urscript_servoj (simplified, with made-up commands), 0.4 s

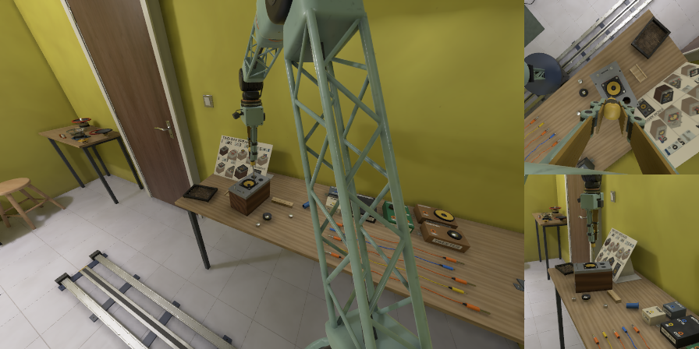R joints 8 30 87 0 63 -91, 829 -108 326, 0 0 -100, 99 -13 0, 30. Torso joints 31. Base. Head -24 32. Camera 62 174 722, 77 -34 -54, -40 -92 0
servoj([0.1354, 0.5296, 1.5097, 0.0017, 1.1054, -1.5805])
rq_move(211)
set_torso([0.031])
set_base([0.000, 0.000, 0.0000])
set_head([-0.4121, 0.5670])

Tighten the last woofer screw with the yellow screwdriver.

servoj([0.1516, 0.5246, 1.5235, 0.0017, 1.0970, -2.2310])
rq_move(223)
set_base([0.000, 0.000, 0.0003])
